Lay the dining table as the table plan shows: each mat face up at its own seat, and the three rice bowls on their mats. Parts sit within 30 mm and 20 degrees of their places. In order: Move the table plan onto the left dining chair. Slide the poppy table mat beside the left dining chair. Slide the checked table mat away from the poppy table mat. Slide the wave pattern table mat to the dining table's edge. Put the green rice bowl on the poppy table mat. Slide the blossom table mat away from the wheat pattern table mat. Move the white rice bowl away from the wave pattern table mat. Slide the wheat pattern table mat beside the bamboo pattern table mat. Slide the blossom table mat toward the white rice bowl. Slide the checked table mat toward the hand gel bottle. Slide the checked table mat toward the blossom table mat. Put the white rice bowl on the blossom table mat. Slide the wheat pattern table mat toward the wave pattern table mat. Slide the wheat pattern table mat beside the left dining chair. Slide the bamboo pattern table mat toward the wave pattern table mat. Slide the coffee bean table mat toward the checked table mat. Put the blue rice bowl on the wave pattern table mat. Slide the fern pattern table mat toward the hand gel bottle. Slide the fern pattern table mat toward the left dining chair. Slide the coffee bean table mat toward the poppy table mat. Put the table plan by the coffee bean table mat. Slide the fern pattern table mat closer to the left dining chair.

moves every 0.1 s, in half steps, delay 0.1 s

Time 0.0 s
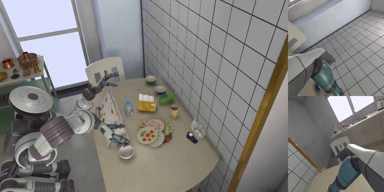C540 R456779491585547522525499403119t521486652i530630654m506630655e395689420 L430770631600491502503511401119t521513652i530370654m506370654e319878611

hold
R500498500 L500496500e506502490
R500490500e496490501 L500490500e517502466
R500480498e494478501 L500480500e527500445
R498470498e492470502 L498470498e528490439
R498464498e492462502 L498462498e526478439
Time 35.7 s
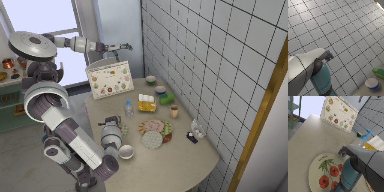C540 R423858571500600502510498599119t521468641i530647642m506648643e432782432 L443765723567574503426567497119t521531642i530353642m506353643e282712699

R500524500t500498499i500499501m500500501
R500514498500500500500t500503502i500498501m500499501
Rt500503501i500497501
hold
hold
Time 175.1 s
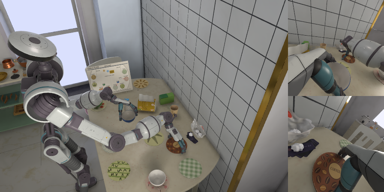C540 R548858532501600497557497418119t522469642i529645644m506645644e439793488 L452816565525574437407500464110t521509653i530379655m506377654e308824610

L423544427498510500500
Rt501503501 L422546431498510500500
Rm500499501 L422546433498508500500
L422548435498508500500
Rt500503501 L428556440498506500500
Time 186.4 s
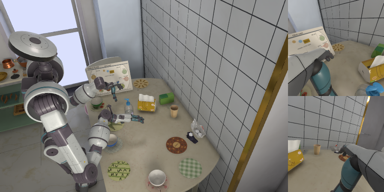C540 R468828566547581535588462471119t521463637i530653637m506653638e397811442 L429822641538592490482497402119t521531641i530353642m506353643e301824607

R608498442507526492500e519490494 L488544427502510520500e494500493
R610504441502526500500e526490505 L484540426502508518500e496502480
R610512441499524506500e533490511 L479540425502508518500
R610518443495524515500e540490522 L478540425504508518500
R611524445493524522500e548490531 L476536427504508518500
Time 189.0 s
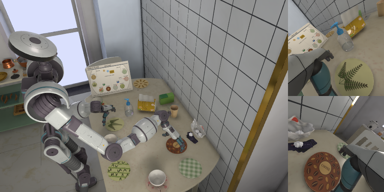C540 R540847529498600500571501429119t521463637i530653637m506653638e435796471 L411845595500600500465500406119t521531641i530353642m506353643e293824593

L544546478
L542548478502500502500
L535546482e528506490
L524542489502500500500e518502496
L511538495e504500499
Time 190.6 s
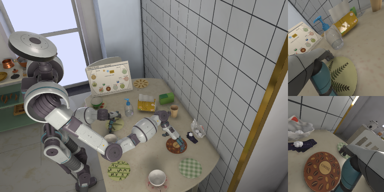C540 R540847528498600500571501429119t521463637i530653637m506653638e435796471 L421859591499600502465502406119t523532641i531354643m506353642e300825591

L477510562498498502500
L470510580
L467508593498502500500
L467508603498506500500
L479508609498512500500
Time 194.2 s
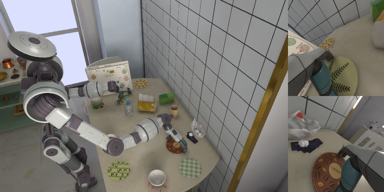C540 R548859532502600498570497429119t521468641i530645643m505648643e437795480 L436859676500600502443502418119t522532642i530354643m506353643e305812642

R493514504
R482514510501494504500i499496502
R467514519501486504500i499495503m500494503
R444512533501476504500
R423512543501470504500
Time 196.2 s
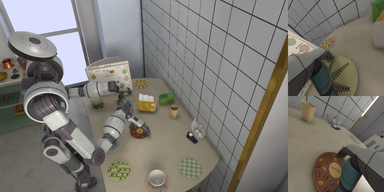C540 R469858572503600498591497459119t522471642i530646644m505648645e399819477 L436859676499600502443502418119t522532642i530354643m506353643e305812642

R384516540501482506500
R383514538501480506500
R385514537499474506500t500503502
R387516537499468506500
R387516537499462506500
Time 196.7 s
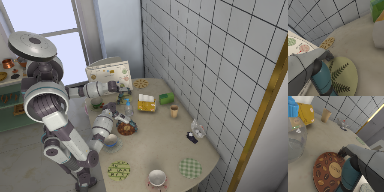C540 R441858582503600498597497478119t521471643i530646644m505648645e389822476 L436859676500600502443502418119t522532642i530354643m506353643e305812642

R385516535499460506500
R385516535499460506500
R385516537501460506500
R387514537501460506500
R397514533499462506500
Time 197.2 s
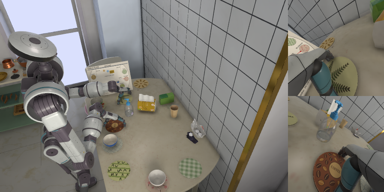C540 R414858590503600499599497511119t521472643i529646644m504648645e382823473 L436859676499600502443502418119t522532642i530354643m506353643e305812642

R408514528499466504500
R424514525499472506500
R438514518499478506500
R461514510
hold
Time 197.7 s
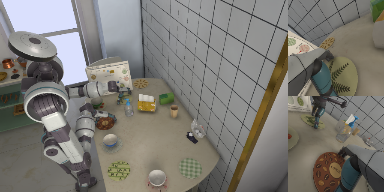C540 R395858596503600500594497534119t520471643i529646644m504648645e379824474 L436859676499600502443502418119t522532642i530354643m506353643e305812642

hold
hold
R498482498t501502501i500497502m501497501e513496501 L499486504498500500500t501497501i500501500
R507448496499498504500t499500500i500501500m500499500 L501462506500498498500t501500500i501500500
R540420487500498500500t499499499i500503498m499503498 L505436513503494493500t500502499i500499499m500499499
R565416469501498496500t500493497i500506495m500506496 L507430515504490491500t499506496i500495496m500495496
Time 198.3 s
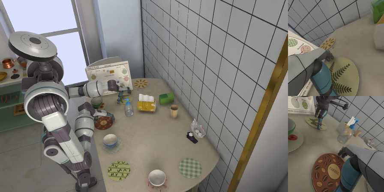C540 R396851596503600500594498535119t520472643i529645645m505646645e382823474 L436854678501600502443502418119t523530642i531355643m506353643e305811643

R589422458503500493500t501491494i500507494m501507494e560480466 L511424522507484486500t499506495i499494495m500494495e507500503
R595434457504500491500t502494496m501505495e563476460 L514426526508482482500t499504497m500496497e510502498
R565462471t501498497e541484471 L508454519506486489500t500501498i500497498m500498499e507504496
R524488489t501499499e513494487 L504486509503494495500
Rm501500500
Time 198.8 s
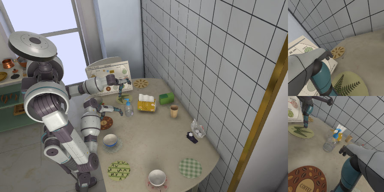C540 R415835588508600503593492535119t521463637i529653638m505654639e394819467 L439838683512599508455512412119t522537637i530348638m506347639e307812642

L498502500
hold
hold
R498504498 L500504498
hold
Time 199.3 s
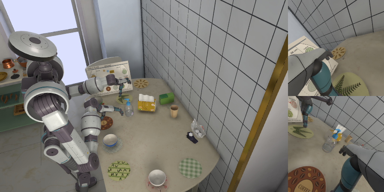C540 R415835588508600502593491535119t522463637i529653638m506653639e393819467 L439838683512599509455513412119t522537637i530348637m506347639e307812642

L498504498
hold
hold
hold
R543478480503500495500 L510470516504488491500t499497503i500503503m500503503
R585454459504500491500e549472451 L518438535508476480500t500493505i500506506m500507506
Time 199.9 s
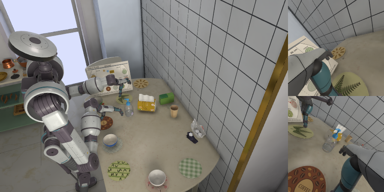C540 R415836588508600502593491535119t522463637i529653638m506653639e395819465 L439838683512599509455513412119t522537637i530348638m506347639e308812642

R612444439506500489500e562460429 L526418543507472478500t500490507i500509508m500510508
R612456431507500486500e553456415 L526422543504470483500t500491506i500511508m500511508
R609470425507498484500e541450397 L526422543499470486500t500494504i500511507m500511507
R606476422508498482500e533440388 L527418547496470491500t500496502i500511506m500511506
R603480418508498482500e526434384 L527418549493470495500t500498501i500511506m500511505
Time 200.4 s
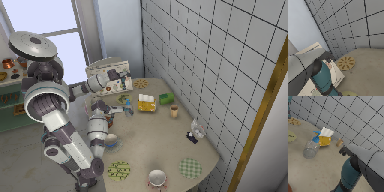C540 R443824572520598508591478535119t522462637i529653638m506653639e408806443 L446817694525595516482521404119t521524646i530362649m506363651e323813640

R602484414508498482500e518430384 L527422547488470501500t500496502i500511504m500511503
R604484414508496482500e513426389 L529420549483472506500t500493504i500511502m500510501
R604484414508496480500e508420394 L531418548478474511500t500491505i500511501m500510500
R599488411508498480500e500418398 L529426549477474515500t500490504i500509499m500510500
R593488408508498482500 L526430543475478516500t500489503i500508500m500510501
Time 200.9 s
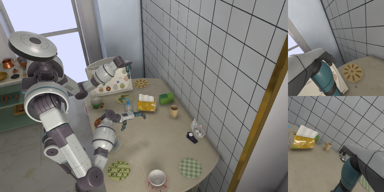C540 R470819551536592515585461536119t522462637i529653638m506653639e411787415 L453796706519598508506506400115t521516651i530381655m506380654e353803647

R573494414507498486500i501499500 L520446535479482515500t500490502i500509500m500511501
R555494424506498489500 L516458525484488512500t500491501i500510500m500511500
R542496431504498491500 L511466524488490511500t500490500i500511500m500511500e582470480
R548496420504498489500e483436442 L512464526486490511500t500490500i500510500m500510500e623474428
R558498401505498487500e477424433 L517464523484488512500t500490500i500510500m500511500e647460406
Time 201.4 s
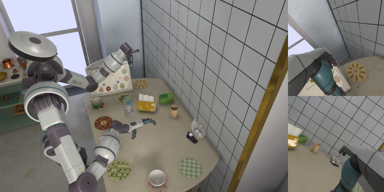C540 R487817531545587520579451535119t522462637i530652638m506653639e407770397 L456784714508599492520491402081t521499654i530397655m506397655e378792645

R567500383507500486500e471418433 L517474511488490511500t500490500i500511500m500511500e608458433
R566502379507498486500e469422441 L507488503t500490500i500511500m500511500e549476471
R558498389507498486500e471434453 L497500503501500504500t500490500i500505500m500505500e510496492
R552496401505498487500e474450465 Lt500490500i500505500m500504500
R545498414504500489500e476466475 Lt500489500
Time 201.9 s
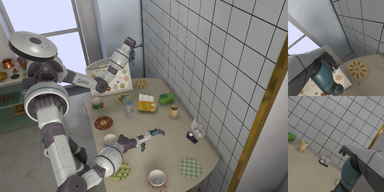C540 R503817502554580526572440534119t522462637i530652638m506653639e400751383 L459779716503599485526484405051t521483654i530411655m506412655e392786637

R541502427504500491500e480478482 Lt500489500i500502500
R528502451503500493500 Lt500495499i500504499m500502499
R513500477 Lt501486497i500510498m500505498
Lt500498500i500499500m500499500
hold
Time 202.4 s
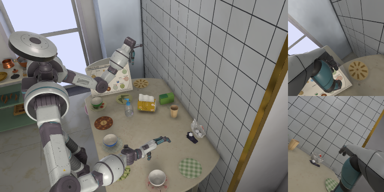C540 R511817489558576528569435533119t522462637i530652638m506653639e397748381 L459779716503599485525485404028t522467652i530420654m506417654e392786637

hold
hold
hold
R502498500 L502498500
hold
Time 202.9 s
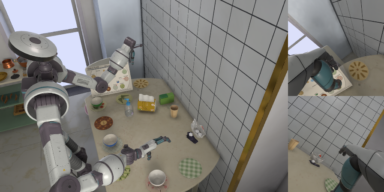C540 R511817489559576528569435533119t522462637i530652638m506653639e397748381 L459779716503599485526485404036t521470653i530414655m506413655e392786637

R500498502
hold
hold
B499500500
B493504500
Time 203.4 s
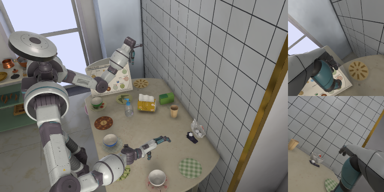C540 R511817490559576528569435533119t522462637i530652638m506653639e397748381 L459779716503599485526485404036t521470653i530414655m506413655e392786637

B483510499
B472517499
B461523498
B452528498
L492498502 B446531498
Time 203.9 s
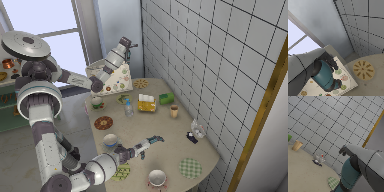C540 R494817492559576528569435532119t522462637i530652638m506653639e379748384 L442779719503599485525485404036t521470653i530414655m506413655e375786640

B443533498
B442533498
B444532498
B448530498
B455526498
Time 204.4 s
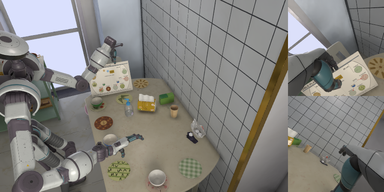C540 R460816496559576527569435532119t522462637i530652638m506653639e345748389 L410779724503599485524485404036t521470653i530414655m506413655e343786645

R504504499 B464521499
B475515499
B486508500
hold
hold
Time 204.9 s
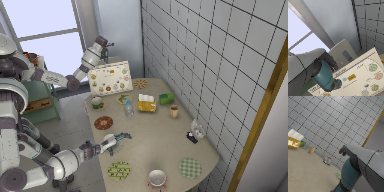C540 R446816499559576527569435532119t522462637i530652638m506653639e331748391 L396779726503599485524485404036t521470653i530414655m506413655e329786647

hold
hold
hold
hold
hold
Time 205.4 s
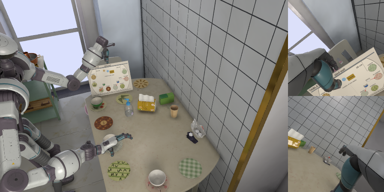C540 R447816498559576527569435532119t522462637i530652638m506653639e332748391 L397779726503599485524485404036t521470653i530414655m506413655e330786647

hold
hold
hold
L499508504509500502500t500498500i500501500m500502500
L500518508519498504500t500495500i500505500m500505500
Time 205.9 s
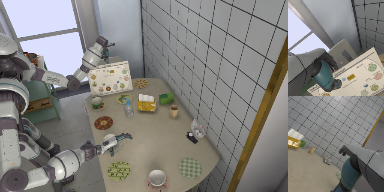C540 R447817498559576527569435532119t522462637i530652638m506653639e332748391 L398780726502599487524487404036t522470653i530414655m506414655e329787647

L500532510526498507500m500505500
L500538510528498506500t500496499i500502499m500501499
L500550508521498504500t501487497i500508498m500504499
L499560506513498501500t500498500i500502500m500501500
L499556504t500493498i500505499m500504499
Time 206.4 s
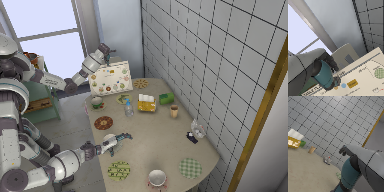C540 R447817498559576527569435532119t522462637i530652638m506653639e332748391 L397791730498600506526506404017t522459652i530423653m506420653e322795644

L498544502t499507501i500496501m500498501
L500544500i500492502
Li500490503m499494504
Lt500502501i500489504m499494505
L501542504i500489503
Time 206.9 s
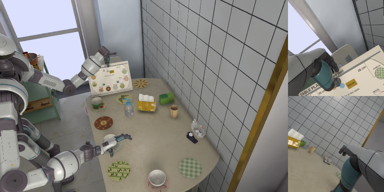C540 R446817497559576527569435532119t522462637i530652638m506653639e331749391 L397791729498599510526510404023t521465653i529424653m506421652e320796644

Lt500498500i501492503
Lt500495500i501499502m500500503
Lt500494500i500501501m500501502
Lt500495500i500502501
Lt500495500i500501501
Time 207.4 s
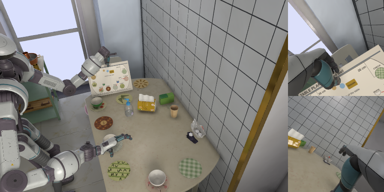C540 R446817498559576527569435532119t522462637i530652638m506653639e332749391 L397792730497599511526511404013t521460653i530429653m506422650e320796644

Lt500496500i500500501m500498504
Lt500496500i500503501m500496505
Lt500496500i500504500m500500502
Lt500495500i500505500m500501502
Lt500496500i500505500m500502502
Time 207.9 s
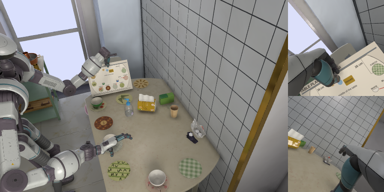C540 R446817498559576527569435532119t522462637i530652638m506653639e332748391 L397793729497599510527510404004t522453653i530432655m506425653e320796643

Lt500496500m500501502
Lt500497500m500502502
Lm500501502
Lm500501502
Lm500501502
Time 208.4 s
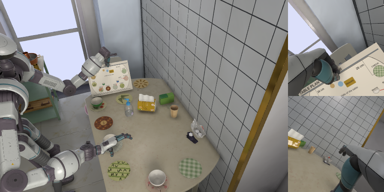C540 R447817498559576527569435532119t522462637i530652638m506653639e332748391 L397793730497600509527510404000t521450654i530434655m506433652e320796643

Lm499500502
Lm499500502
Lt500496499i500503499m499495503
L498516502t500497499i500502499m500493503
L498494500t500507500i500492500m500487503
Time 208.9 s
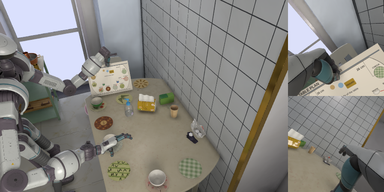C540 R447817498559576527569435532119t522462637i530652638m506653639e332748391 L397793730497600509526509404000t521450654i530435655m506436652e321796644

L498474502t500521500i500482501m500475503
L498460511t500526500i500479501m500480502
L495464515i500480499m500486499
L491484516m500490500
L492498512m500494500
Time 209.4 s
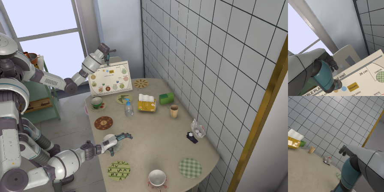C540 R447816498559576527569435532119t522462637i530652638m506653639e332748391 L396786732498600507526507404046t521476653i530409655m506410654e323793646

hold
Lt500501500
L500504500
hold
hold
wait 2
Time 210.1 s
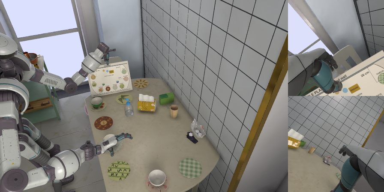C540 R447816498559576527569435532119t522462637i530652638m506653639e332748391 L396786733498600507526507404050t521477653i530407654m506407654e323793647

L498506502
hold
L498506500
hold
hold
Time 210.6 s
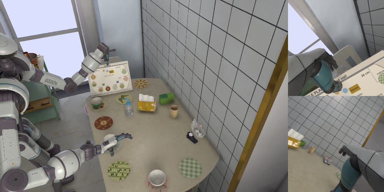C540 R447816498559576527569435532119t522462637i530652638m506653639e332748391 L396787733498600507526507404050t521477653i530407654m506407654e322793647

L502518498t500499500m500501500
L502534498t500495500i500504500m500504500
L501546496m500505500e482518494
L501540494i500504500
L501536494t501492498i500504499m500502499
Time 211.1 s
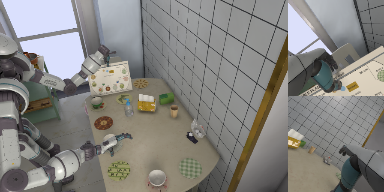C540 R447817498559576527569435532119t522462637i530652638m506653639e332748391 L396794732498600507527507404041t521473653i530410654m506411654e320796645

L503530493t500499500i500501500m500501500
Lt500501500
L500508498
Lt500502500
hold
